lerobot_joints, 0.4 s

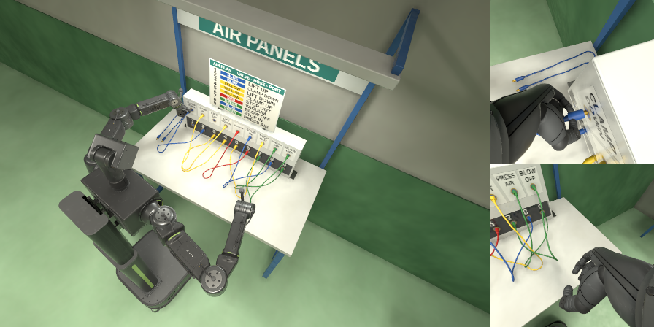R joints 86 104 -82 127 88 -65 84, 394 -374 1051, 9 62 -78, 65 -63 -42, 14, tips 14 21 91, 14 58 91, 6 37 63, -8 34 56, -17 33 50. L joints 82 40 -78 61 74 -70 141, 708 293 1008, 60 -53 -60, 12 -68 72, 2, tips 12 -28 90, 15 -48 92, 5 -38 53, -9 -36 47, -18 -35 43. Torso joints 740. Base. Camera -126 -641 2212, 51 29 -81, 61 -79 10
{"right_j1.pos": 86.0, "right_j2.pos": 103.7, "right_j3.pos": -81.6, "right_j4.pos": 126.8, "right_j5.pos": 88.4, "right_j6.pos": -64.9, "right_j7.pos": 84.3, "right_grip.pos": 17, "right_thumb_x.pos": 14.3, "right_thumb_y.pos": 21.1, "right_thumb_z.pos": 90.5, "right_index_x.pos": 14.4, "right_index_y.pos": 57.8, "right_index_z.pos": 91.1, "right_middle_x.pos": 5.6, "right_middle_y.pos": 37.0, "right_middle_z.pos": 62.6, "right_ring_x.pos": -8.1, "right_ring_y.pos": 33.8, "right_ring_z.pos": 55.7, "right_little_x.pos": -17.4, "right_little_y.pos": 32.6, "right_little_z.pos": 50.1, "left_j1.pos": 81.9, "left_j2.pos": 40.4, "left_j3.pos": -78.3, "left_j4.pos": 61.5, "left_j5.pos": 73.6, "left_j6.pos": -69.8, "left_j7.pos": 141.4, "left_grip.pos": 3, "left_thumb_x.pos": 11.7, "left_thumb_y.pos": -28.1, "left_thumb_z.pos": 89.9, "left_index_x.pos": 15.2, "left_index_y.pos": -48.5, "left_index_z.pos": 92.0, "left_middle_x.pos": 5.3, "left_middle_y.pos": -37.7, "left_middle_z.pos": 52.8, "left_ring_x.pos": -8.9, "left_ring_y.pos": -35.8, "left_ring_z.pos": 47.0, "left_little_x.pos": -18.2, "left_little_y.pos": -34.9, "left_little_z.pos": 42.6, "t1.pos": 740.4, "forward.pos": 0.0, "left.pos": 0.0, "turn_left.pos": 0.0}

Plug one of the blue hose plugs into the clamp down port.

{"right_j1.pos": 86.0, "right_j2.pos": 103.9, "right_j3.pos": -81.6, "right_j4.pos": 126.9, "right_j5.pos": 88.4, "right_j6.pos": -64.8, "right_j7.pos": 84.2, "right_grip.pos": 18, "right_thumb_x.pos": 14.4, "right_thumb_y.pos": 20.5, "right_thumb_z.pos": 90.1, "right_index_x.pos": 14.5, "right_index_y.pos": 58.3, "right_index_z.pos": 91.1, "right_middle_x.pos": 5.6, "right_middle_y.pos": 37.1, "right_middle_z.pos": 62.7, "right_ring_x.pos": -8.2, "right_ring_y.pos": 33.9, "right_ring_z.pos": 55.3, "right_little_x.pos": -17.7, "right_little_y.pos": 33.1, "right_little_z.pos": 49.6, "left_j1.pos": 81.4, "left_j2.pos": 42.1, "left_j3.pos": -78.3, "left_j4.pos": 65.3, "left_j5.pos": 72.8, "left_j6.pos": -69.7, "left_j7.pos": 143.5, "left_grip.pos": 0, "left_thumb_x.pos": 14.9, "left_thumb_y.pos": -27.0, "left_thumb_z.pos": 89.9, "left_index_x.pos": 15.4, "left_index_y.pos": -51.4, "left_index_z.pos": 91.0, "left_middle_x.pos": 5.3, "left_middle_y.pos": -36.7, "left_middle_z.pos": 60.0, "left_ring_x.pos": -8.8, "left_ring_y.pos": -34.7, "left_ring_z.pos": 51.2, "left_little_x.pos": -17.3, "left_little_y.pos": -32.9, "left_little_z.pos": 48.8, "t1.pos": 740.6, "forward.pos": 0.2, "left.pos": 0.1, "turn_left.pos": 0.0}
